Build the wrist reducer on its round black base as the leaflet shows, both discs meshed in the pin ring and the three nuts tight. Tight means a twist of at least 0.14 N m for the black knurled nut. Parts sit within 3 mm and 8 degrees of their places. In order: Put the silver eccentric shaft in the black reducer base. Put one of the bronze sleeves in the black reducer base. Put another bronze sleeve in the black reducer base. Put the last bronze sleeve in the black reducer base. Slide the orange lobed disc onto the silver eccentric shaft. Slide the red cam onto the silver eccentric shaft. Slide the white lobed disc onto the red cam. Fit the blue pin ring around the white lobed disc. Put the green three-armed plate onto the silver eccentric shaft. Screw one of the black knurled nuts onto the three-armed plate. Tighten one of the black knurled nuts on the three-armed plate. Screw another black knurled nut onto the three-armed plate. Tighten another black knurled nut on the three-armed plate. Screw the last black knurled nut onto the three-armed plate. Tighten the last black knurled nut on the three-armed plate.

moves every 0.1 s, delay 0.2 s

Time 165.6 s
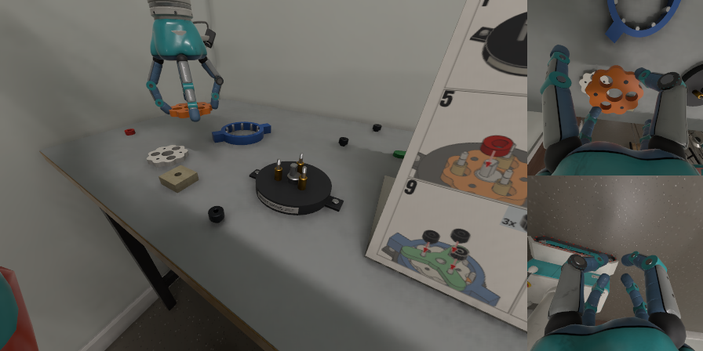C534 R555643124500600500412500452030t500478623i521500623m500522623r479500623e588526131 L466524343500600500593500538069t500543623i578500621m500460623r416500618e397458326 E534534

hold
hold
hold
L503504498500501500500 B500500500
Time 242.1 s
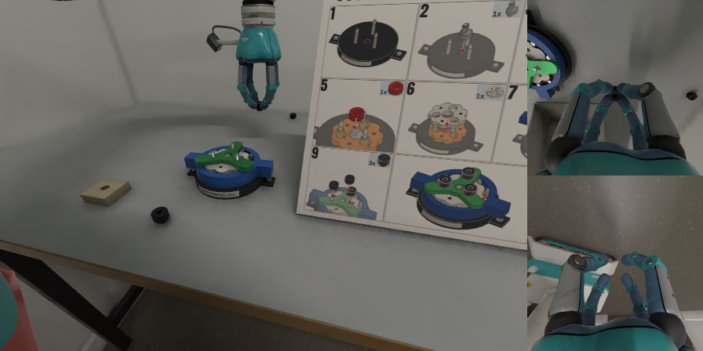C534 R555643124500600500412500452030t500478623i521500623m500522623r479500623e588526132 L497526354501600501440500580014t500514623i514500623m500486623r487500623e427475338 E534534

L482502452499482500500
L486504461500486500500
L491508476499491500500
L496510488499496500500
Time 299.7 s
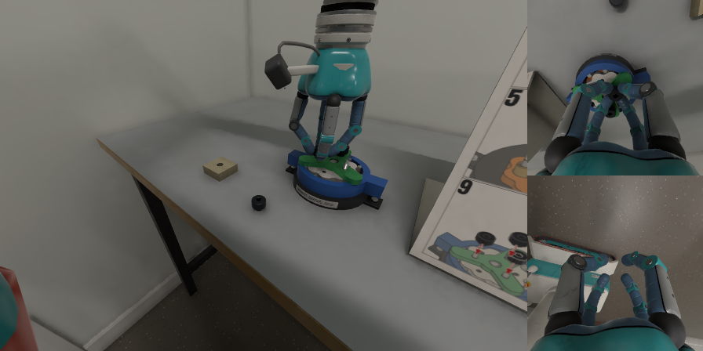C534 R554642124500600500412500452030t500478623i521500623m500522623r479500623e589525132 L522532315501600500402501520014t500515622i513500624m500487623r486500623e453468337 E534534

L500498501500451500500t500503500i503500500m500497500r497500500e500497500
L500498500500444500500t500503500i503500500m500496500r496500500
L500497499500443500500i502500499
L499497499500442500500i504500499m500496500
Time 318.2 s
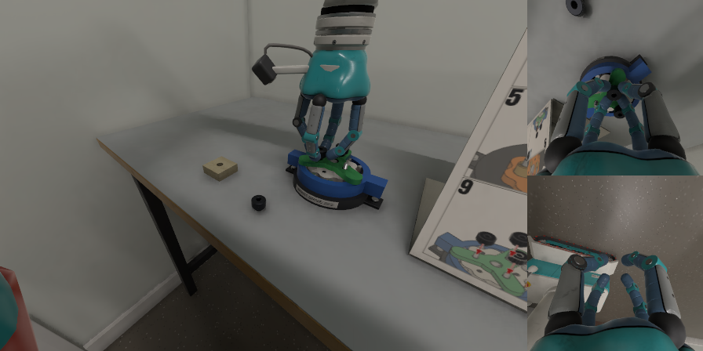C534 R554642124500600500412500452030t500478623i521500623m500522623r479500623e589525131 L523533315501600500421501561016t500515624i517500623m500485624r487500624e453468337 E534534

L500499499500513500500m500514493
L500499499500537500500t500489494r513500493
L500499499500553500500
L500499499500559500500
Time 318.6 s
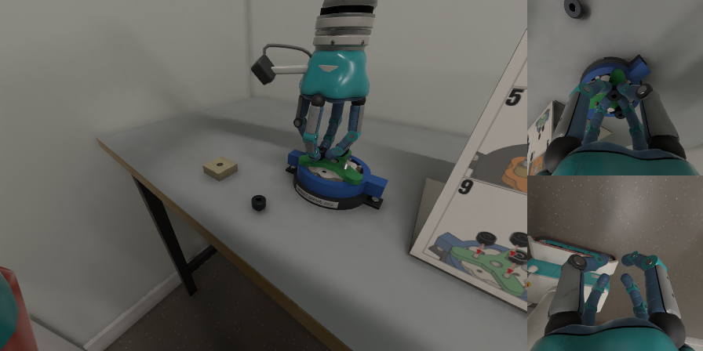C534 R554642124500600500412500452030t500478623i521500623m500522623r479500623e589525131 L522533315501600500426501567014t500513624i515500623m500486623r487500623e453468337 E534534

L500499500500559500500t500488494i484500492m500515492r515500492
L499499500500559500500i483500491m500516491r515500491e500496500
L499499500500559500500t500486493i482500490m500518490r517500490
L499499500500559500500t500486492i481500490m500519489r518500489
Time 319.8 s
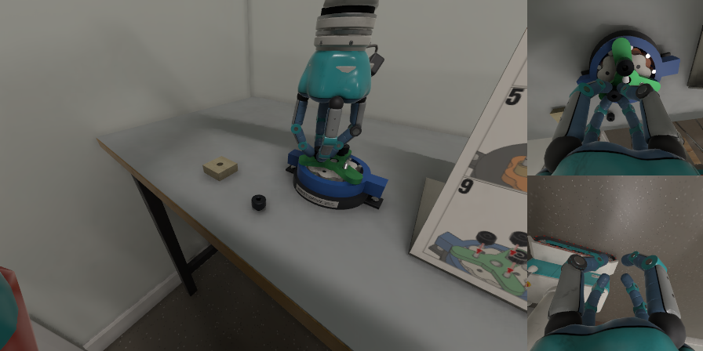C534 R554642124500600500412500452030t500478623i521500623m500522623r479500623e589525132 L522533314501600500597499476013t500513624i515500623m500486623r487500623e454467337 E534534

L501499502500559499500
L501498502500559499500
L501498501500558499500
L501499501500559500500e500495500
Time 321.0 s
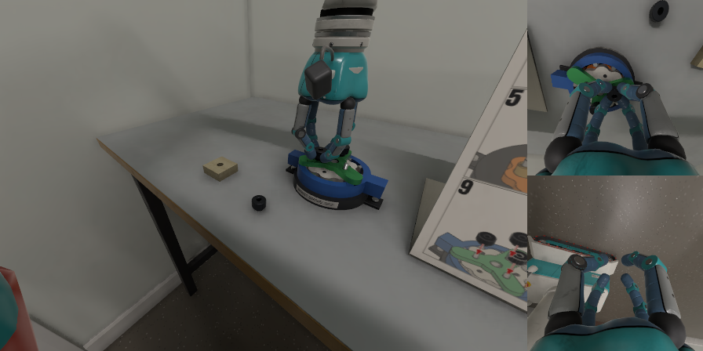C534 R554642124500600500412500452030t500478623i521500623m500522623r479500623e589525132 L522533315501600500402501479013t500513624i515500623m500486623r487500623e454467337 E534534

hold
hold
L501498499500494500500t500489495i486500493m500514493r514500492
L501498499500486500500t500496499i495500498m500505498r505500498
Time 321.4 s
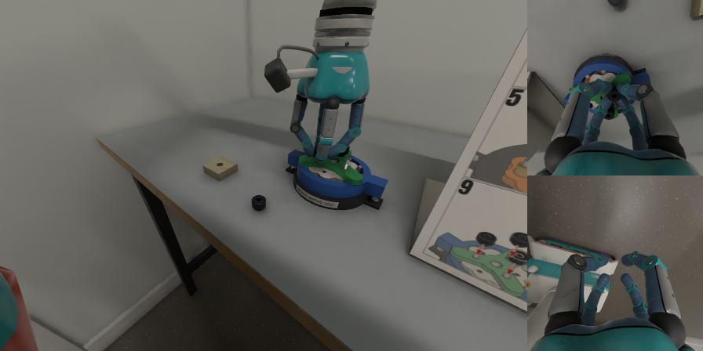C534 R554642124500600500412500452030t500478623i521500623m500522623r479500623e589525131 L522533315501600500402501520013t500513624i515500623m500486623r488500623e454467337 E534534

L501497499500469500500t500501500i501500500m500499500r499500500
L500497499500452500500t500502499i502500500m500498500r498500500e500497500
L500497499500444500500t500503499i503500500m500497500r497500500
L500497500500442500500t500503499i504500499m500496499r496500499
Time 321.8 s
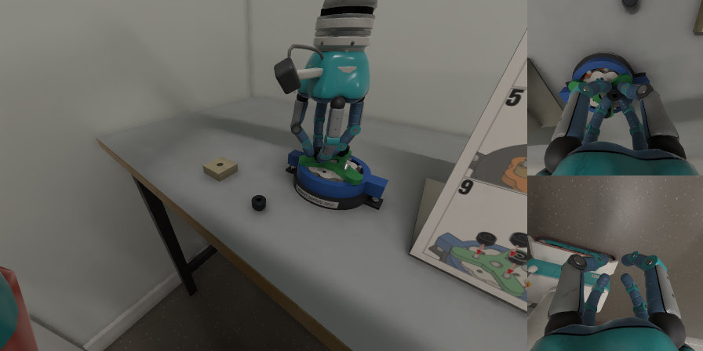C534 R554642124500600500412500452030t500478623i521500623m500522623r479500623e589525131 L522533315501600500400501496016t500515625i516500624m500485623r486500624e454467337 E534534

L500498500500444500500t500505500m500496500r494500500
L500498500500443500500t500503500i502500500r496500500
L500498499500444500500
L499499499500443500500
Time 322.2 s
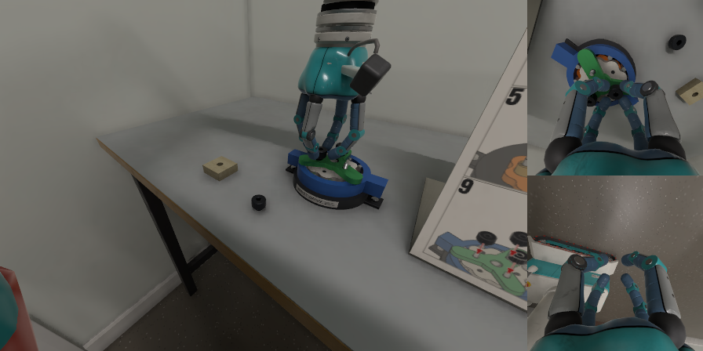C534 R554642124500600500412500452030t500478623i521500623m500522623r479500623e589525131 L522532315501600500437501422024t500519624i519500623m500482623r482500623e454466337 E534534

L499499500500443500500e500499500
L500499500500444500500
L500499500500444500500
L500499500500444500500
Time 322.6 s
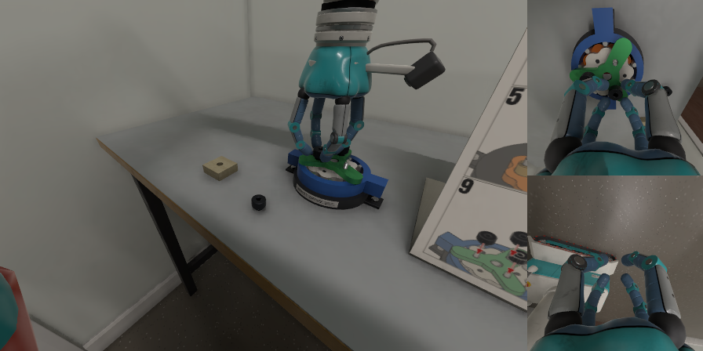C534 R554642124500600500412500452030t500478623i521500623m500522623r479500623e589525131 L522532315501600500518500402027t500521624i521500623m500480623r480500623e454466337 E534534

L499499500500443500500
L500499499500443500500e500499500
L500499500500444500500
L500499500500444500500
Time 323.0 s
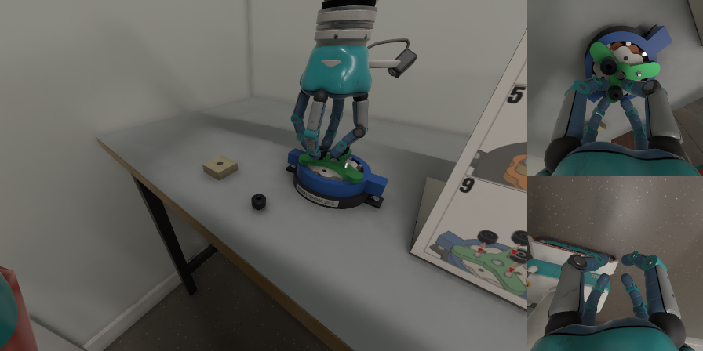C534 R554641124500600500412500452030t500478623i521500623m500522623r479500623e589525131 L522532315501600500586499450027t500521624i520500623m500480623r480500623e454466337 E534534

L499499500500444500500
L500498499500444500500
L500499499500444500500e500499500
L500500500500444500500
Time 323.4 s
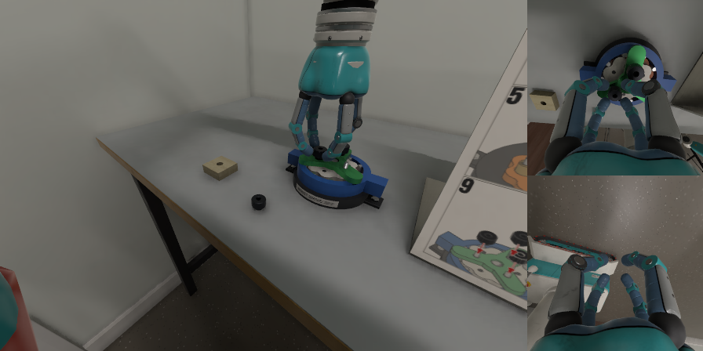C534 R554642124500600500412500452030t500478623i521500623m500522623r479500623e589525131 L522532315501600500595499532027t500521624i520500623m500480623r480500623e453466337 E534534

L500500500500443500500
L500500500500444500500
L500500500500443500500
L499501499500448500500e500499500
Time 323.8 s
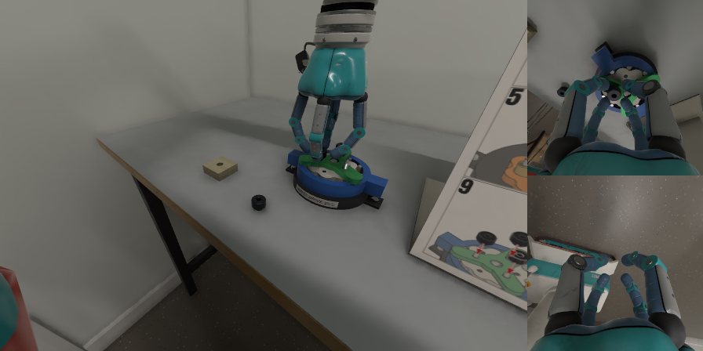C534 R554642124500600500412500452030t500478623i521500623m500522623r479500623e589525131 L523532315501600500538499593027t500521624i520500623m500480623r480500623e454467337 E534534

L499500499500467500500
hold
hold
hold
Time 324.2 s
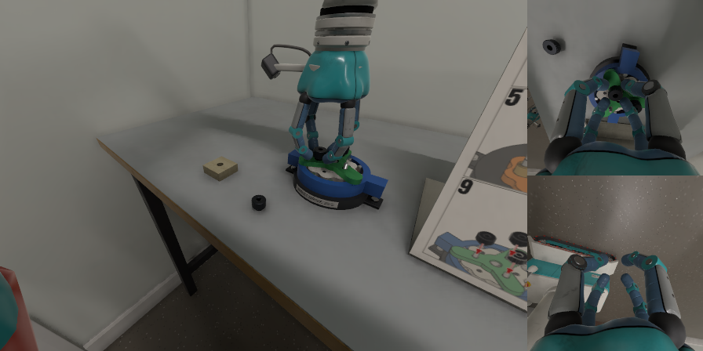C534 R554642124500600500412500452030t500478623i521500623m500522623r479500623e589525132 L522533315502600500469500595027t500521624i520500623m500480623r481500623e454467337 E534534

Lt500494500i495500500m500504500r502500501
Lm500505500r503500501
Lt500494500i494500500m500505500r504500501
Lt500494500i494500500m500505500r505500500
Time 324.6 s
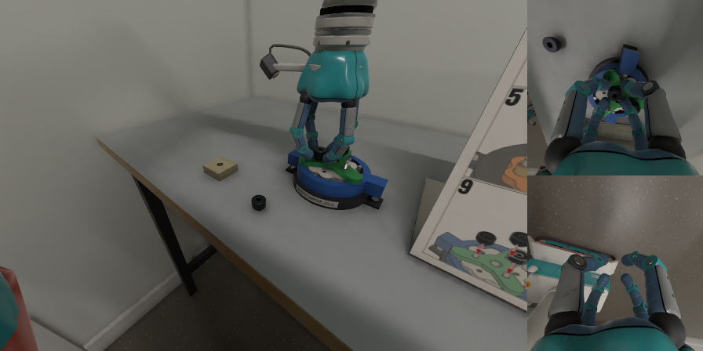C534 R554642124500600500412500452030t500478623i521500623m500522623r479500623e589525132 L522533315501600501467500595022t500518624i518500624m500482623r483500623e454467337 E534534

Lt500494499i499500499m500500499r506500499
Lt500497499i497500499m500502499r503500499
Lt500493496i489500495m500510496r509500496
Lt500490494i483500492m500516493r514500492
L500499499500503500500i484500492
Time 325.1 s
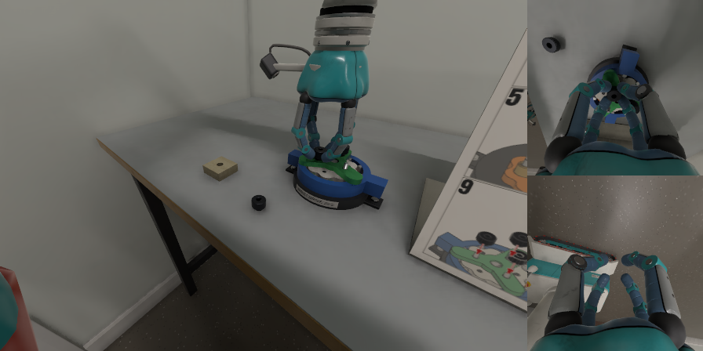C534 R554642124500600500412500452030t500478623i521500623m500522623r479500623e589525131 L522533315501600501467500595016t500513624i516500624m500484623r486500624e454467337 E534534

L500499500500522500500m500514493
L500499500500543500500t500490495
L500499499500552500500
L500499499500554500500
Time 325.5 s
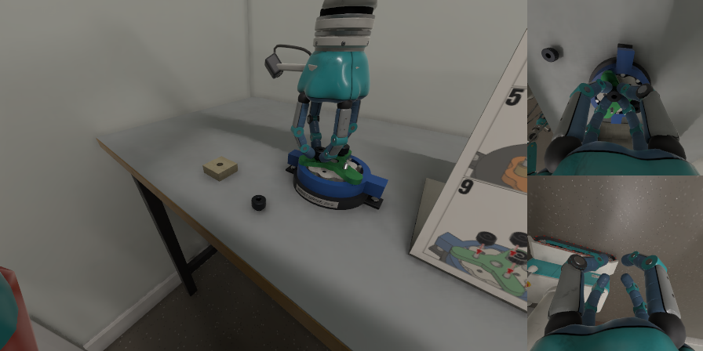C534 R554642124500600500412500452030t500478623i521500623m500522623r479500623e589525131 L522533315501600500491500600014t500513623i515500624m500485623r487500623e454467337 E534534

L500499500500555500500
L500499500500554500500r514500493
L499499500500554500500r513500493e500498500
L499499500500554500500
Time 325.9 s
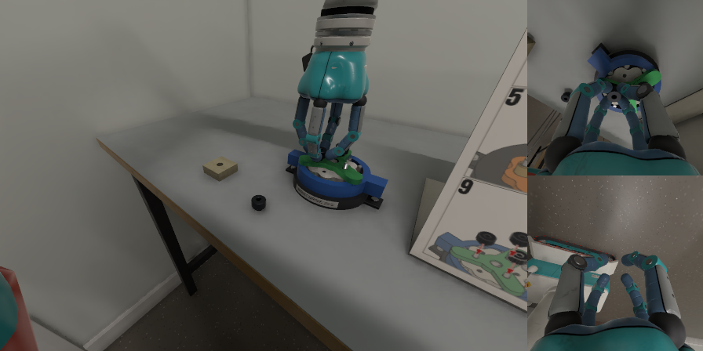C534 R554642124500600500412500452030t500478623i521500623m500522623r479500623e589525132 L523533315501600500566499575014t500512623i515500624m500485623r487500623e454467337 E534534

L499499500501554500500m500515492r514500492
L499499501500554500500t500489494i483500491m500517491r516500491
L499499501500554500500t500487493i482499490m500518490r518499490
L500499501500554499500i481499489m500519489e499498500
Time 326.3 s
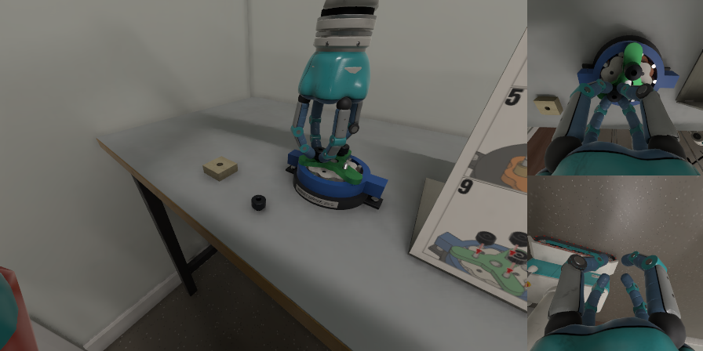C534 R554642124500600500412500452030t500478623i521500623m500522623r479500623e589525132 L522533315501600500600499502014t500513623i514500623m500485623r487500623e454467337 E534534

L500498501500554499500
L500498501501554500500
L500499501501554500500
L500498502500554500500
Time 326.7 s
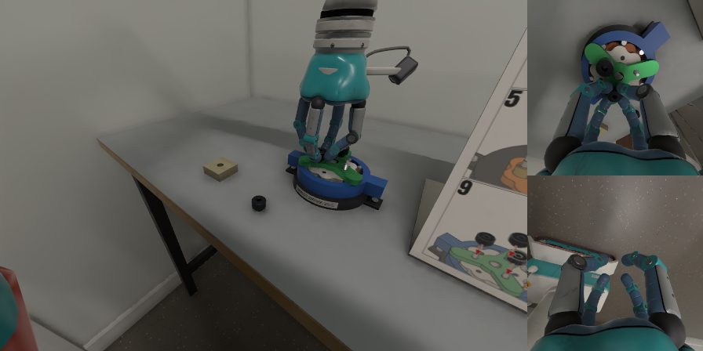C534 R554642124500600500412500452030t500478623i521500623m500522623r479500623e589525132 L522534314501600500570499428014t500512623i514500623m500485623r487500623e454467337 E534534

L500498502500554500500
L501498502500550500500
L501498502500531499500
L501498502500511499500
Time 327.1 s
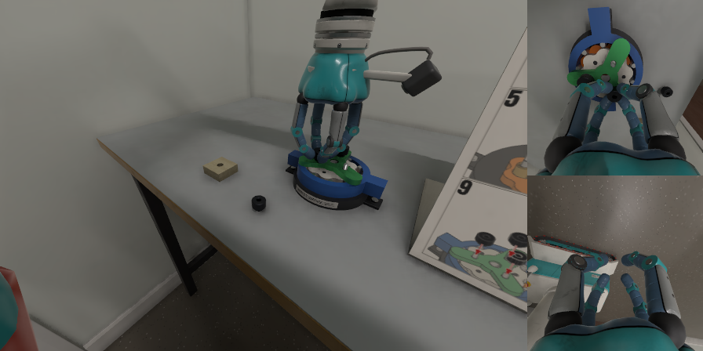C534 R554642124500600500412500452030t500478623i521500623m500522623r479500623e589525132 L522534314501600500496500400013t500512623i514500623m500485623r487500623e454467337 E534534

hold
hold
L501498501501516500500t500484491i478499487m500522487r522499486e501497500
L501498501501534500500t500477484i469499477m500531477r532499476
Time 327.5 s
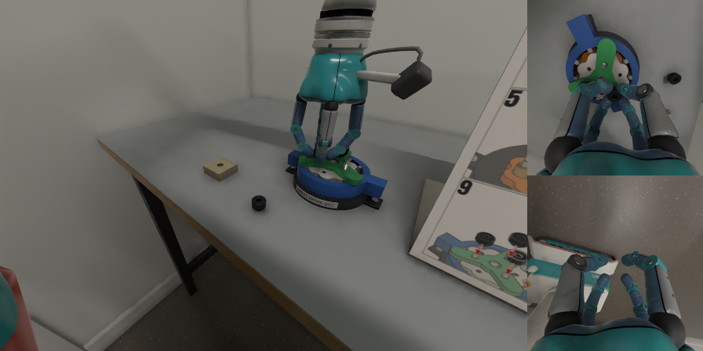C534 R554642124500600500412500452030t500478623i521500623m500522623r479500623e589525132 L522534315501600499477500403013t500513623i514500623m500486623r486500623e454467337 E534534

L501498501500546499500t500475482i467499474m500533474r534499473
L501498501500552499500
L501498501500555500500e500498500
L501498501501555500500
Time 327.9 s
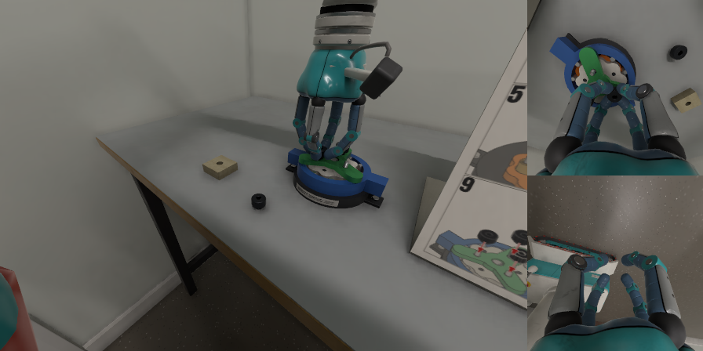C534 R554641124500600500412500452030t500478623i521500623m500522623r479500623e589525131 L522533315501600500431500428013t500512623i513500623m500486622r487500623e454466337 E534534

L501498501500556499500
L501498498500552499500i465499473m500532475r530499476
L501498497500533500500m500532476r528499478
hold
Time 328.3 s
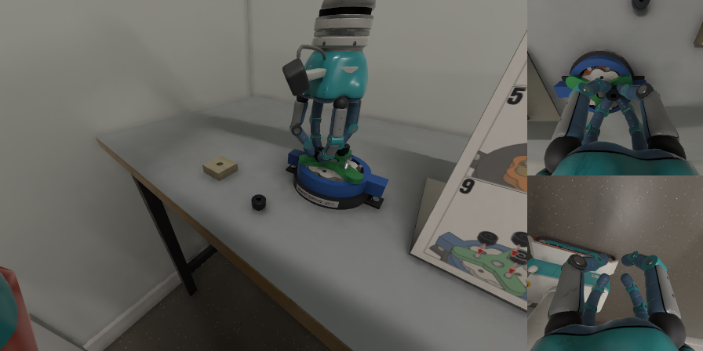C534 R554642124500600500412500452030t500478623i521500623m500522623r479500623e589525131 L522533315501600500400501500012t500512623i516500623m500487622r490500622e453466337 E534534

Li464500472m501533475r530500477
Lm501534473
Lt500482489i471499481m501527482r524499484
Lt500494496i489500495m500510495r509500495
Lt500501500i501500500m500499500r499500500
Lt500502500i502500500m500498500r499500500
L502498499t500503500i503500500m500497500r498500500
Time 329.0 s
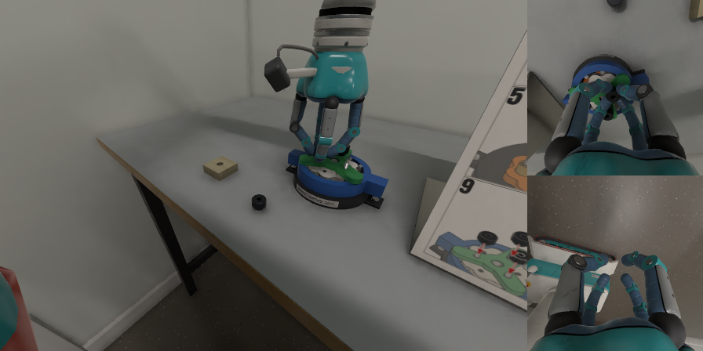C534 R554642124500600500412500452030t500478623i521500623m500522623r479500623e589525131 L522533315501600500402501519013t500512623i515500623m500485623r488500623e454466337 E534534

Lt500503499i504500500m500496500r498500499
Lt500506499i506500499m500496500r494500499
Lt500507500i503500500r494500500
Lt500504501
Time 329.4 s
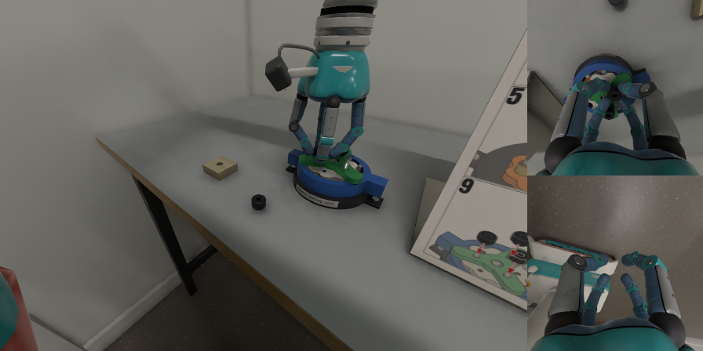C534 R554642124500600500412500452030t500478623i521500623m500522623r479500623e589525131 L522533315501600500402501520021t500516623i518500624m500482623r485500623e454466337 E534534

hold
hold
hold
L500491500t500503500i504500500m500496500r496500501
L499483499t500506500i506500500m500494500r493500501
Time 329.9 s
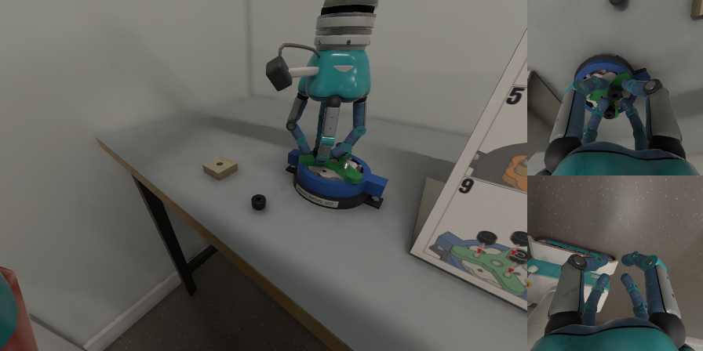C534 R554642124500600500412500452030t500478623i521500623m500522623r479500623e589525131 L523533315501600500402501520029t500522623i522500624m500479623r479500623e454466337 E534534

L494478496500494500500r494500500e494485501
L488477492500486500500e491484500
L479485487500476500500e485488501
L472495482500468501500
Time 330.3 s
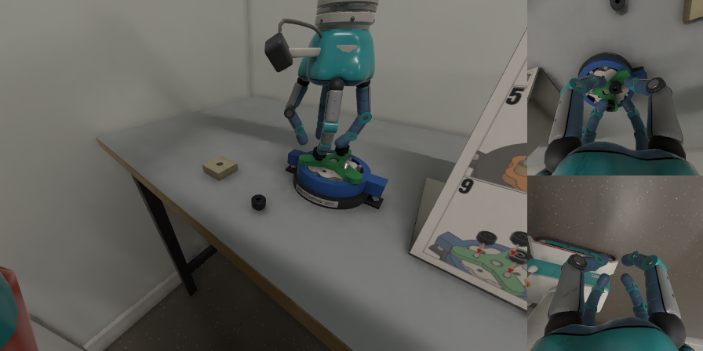C534 R554642124500600500412500452030t500478623i521500623m500522623r479500623e589525131 L521527314501600500401501516039t500527623i526500624m500474623r474500624e453463337 E534534

L470499481500465501500
L470503481500465501500
L471512482500467500500
L475520484500470500500
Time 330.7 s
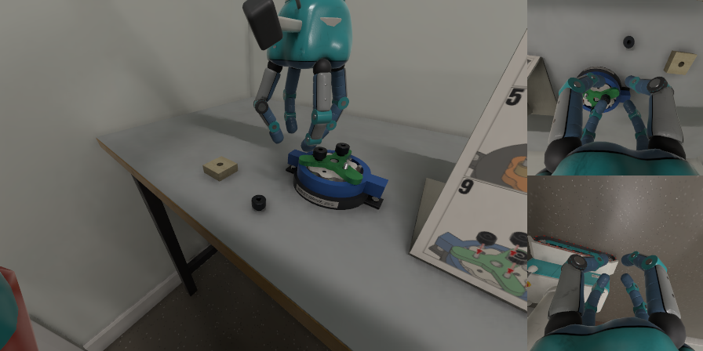C534 R554642124500600500412500452030t500478623i521500623m500522623r479500623e589525131 L511524307501600500404501473041t500528623i527500624m500473623r473500623e445459338 E534534

L483527489500479501500
L491530494500489501500
L496525497500496500500
L499516499
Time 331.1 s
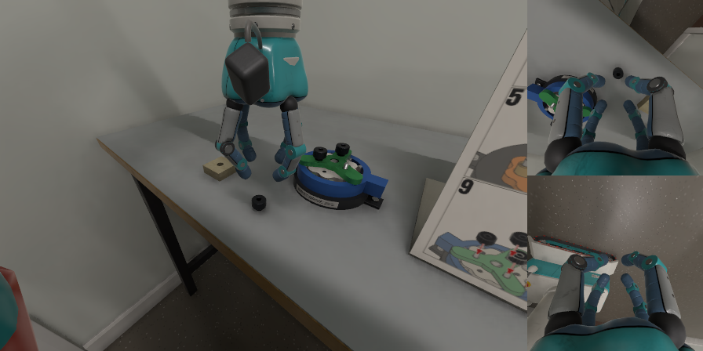C534 R554642124500600500412500452030t500478623i521500623m500522623r479500623e589525132 L500532301500600500424500436041t500528623i527500624m500473623r473500623e440463338 E534534

L500507500
hold
hold
hold
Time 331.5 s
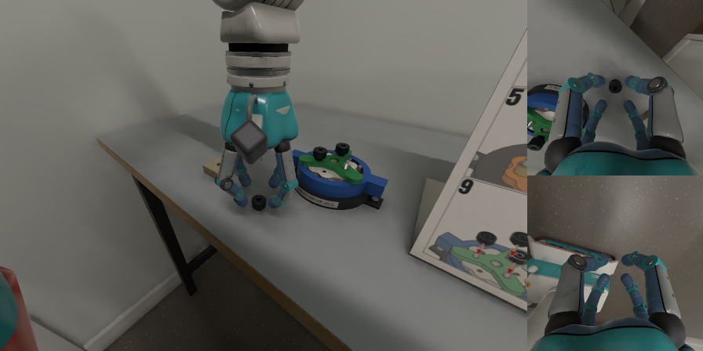C534 R554642124500600500412500452030t500478623i521500623m500522623r479500623e589525132 L499541300500600500426500433041t500528623i527500624m500473623r473500623e440469339 E534534

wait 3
L500503499
L500507499e503501500
L499509499e502503500
L500507499
hold
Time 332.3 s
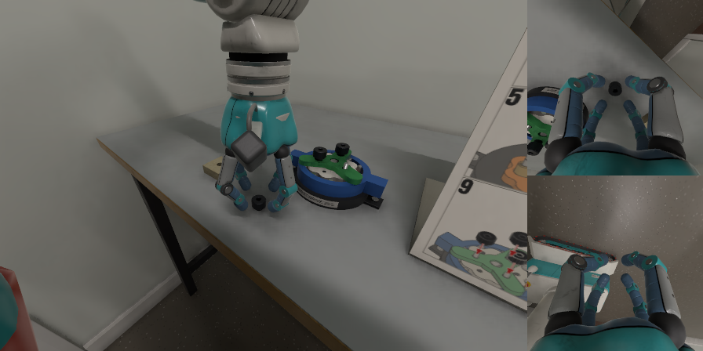C534 R554642124500600500412500452030t500478623i521500623m500522623r479500623e589525131 L499542300500600500426500433041t500528623i527500624m500473623r473500623e441469339 E534534

hold
hold
Lt500494500i494500500m500506500r505500500
hold
Lt500494500i494500500m500506500r505500500
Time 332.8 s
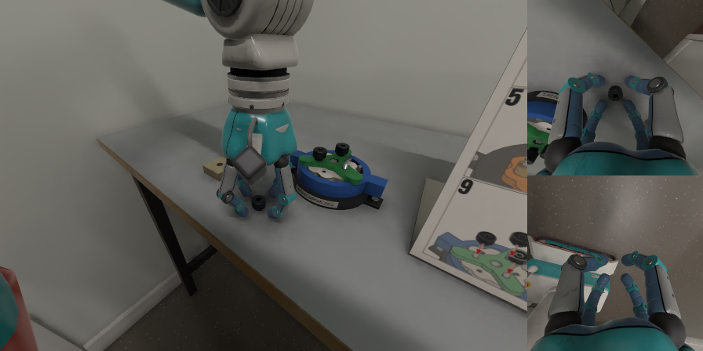C534 R554642124500600500412500452030t500478623i521500623m500522623r479500623e589525132 L499545300500600500426500433041t500528623i527500624m500473623r473500623e441471339 E534534

Lt500494500i494500500m500506500r505500500
Lt500494500i494500500m500506500r505500500
Lt500494500i494500500m500506500r505500500
Lt500494499i493500499m500506499r505500500
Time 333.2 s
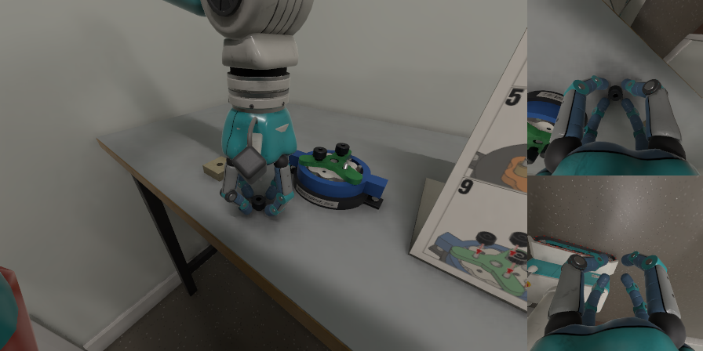C534 R554642124500600500412500452030t500478623i521500623m500522623r479500623e589525132 L499545300500600500426500433027t500520624i521500624m500480624r478500623e441471339 E534534

Lt500494499i493500499m500506499r505500500
Lt500499500i494500500m500501500r505500500
Li499500499m500501499
Lt500494497i492500496m500509496r507500497
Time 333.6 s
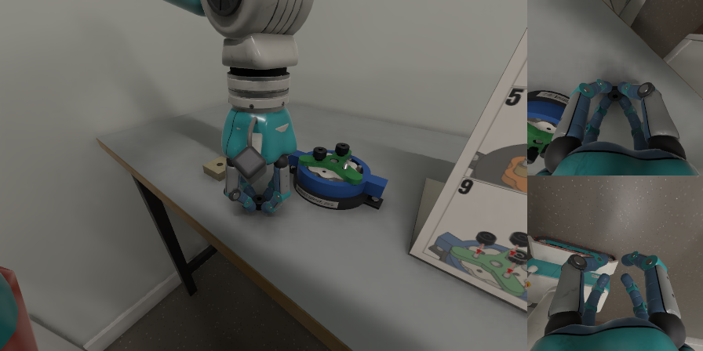C534 R554642124500600500412500452030t500478623i521500623m500522623r479500623e589525132 L499545300500600500426500433016t500514624i515500624m500484624r484500623e441471339 E534534

Lt500489494i485500491m500516492r513500492
Lt500486492i480500488m500520489r518500489
Lt500488494i483500491m500517491r515500492
Lt500491495i486500493m500514493r511500494
